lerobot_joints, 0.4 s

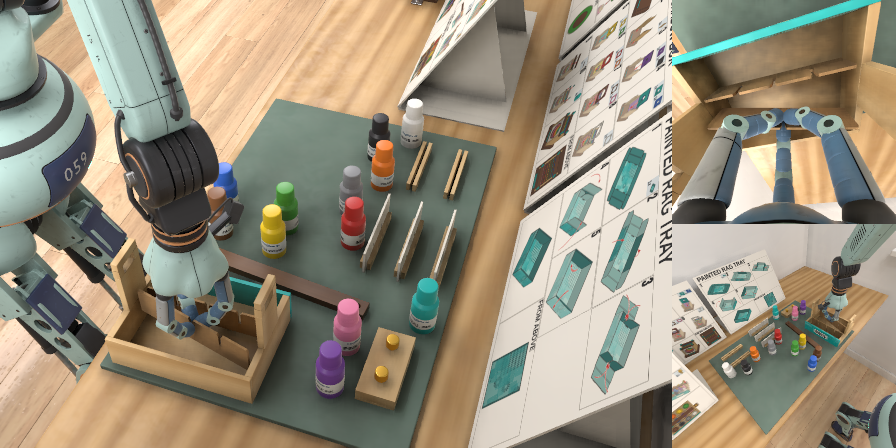R joints 33 33 108 5 32 10, 375 -270 72, -1 -3 -100, 69 -73 1, 2, tips 0 -9 146, 7 3 145, -10 5 146. Torso joints 270. Base. Camera 676 -772 821, -17 68 -72, 97 26 2
{"j1.pos": 33.1, "j2.pos": 33.0, "j3.pos": 108.4, "j4.pos": 5.0, "j5.pos": 31.6, "j6.pos": 9.7, "grip.pos": 2, "thumb_x.pos": 0.0, "thumb_y.pos": -8.9, "thumb_z.pos": 145.6, "index_x.pos": 7.1, "index_y.pos": 3.4, "index_z.pos": 144.7, "middle_x.pos": -9.7, "middle_y.pos": 5.0, "middle_z.pos": 146.0, "t1.pos": 269.5, "forward.pos": 0.0, "left.pos": 0.0, "turn_left.pos": 0.0}

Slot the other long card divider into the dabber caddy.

{"j1.pos": 33.0, "j2.pos": 35.2, "j3.pos": 108.6, "j4.pos": 5.6, "j5.pos": 28.9, "j6.pos": -3.7, "grip.pos": 0, "thumb_x.pos": 0.0, "thumb_y.pos": -5.5, "thumb_z.pos": 143.6, "index_x.pos": 3.5, "index_y.pos": 3.1, "index_z.pos": 142.5, "middle_x.pos": -2.7, "middle_y.pos": 2.0, "middle_z.pos": 143.0, "t1.pos": 269.6, "forward.pos": 0.1, "left.pos": 0.0, "turn_left.pos": 0.0}
